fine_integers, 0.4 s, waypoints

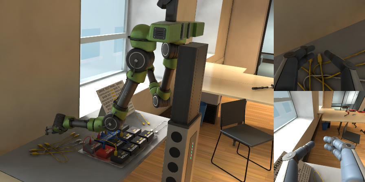R 467 -633 427, 15 -93 -34, -98 -19 8, 24, tips 0 -21 145, 12 20 146, -12 20 146. L 696 214 86, 82 -9 -56, -32 -89 -33, 24, tips 0 21 145, 12 -20 147, -12 -20 146. Base. Camera -551 1465 927, 44 -85 -29, -88 -48 7
46653,-63346,42670,16433,-12760,10698,2376,0,-2093,14509,1151,1973,14639,-1152,2013,14634,69595,21412,8640,-25658,6813,-13930,2435,0,2136,14533,1151,-1998,14669,-1152,-2020,14635,0,0,0

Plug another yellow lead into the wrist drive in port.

46704,-63252,42692,16430,-12753,10699,2376,0,-2093,14510,1152,1973,14639,-1151,2013,14634,70328,23100,2396,-25673,7251,-14019,2481,0,2125,14535,1151,-2051,14646,-1151,-1972,14607,1,4,3
